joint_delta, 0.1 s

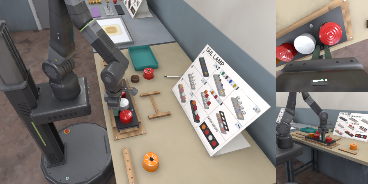R joints 38 27 112 0 42 161, 295 -268 47, 0 0 -100, -33 -94 0, 15. Torso joints 446. Base. Camera 235 -892 760, 18 70 -69, 97 -25 0

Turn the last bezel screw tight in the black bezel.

R501499500500502229500 B500500500
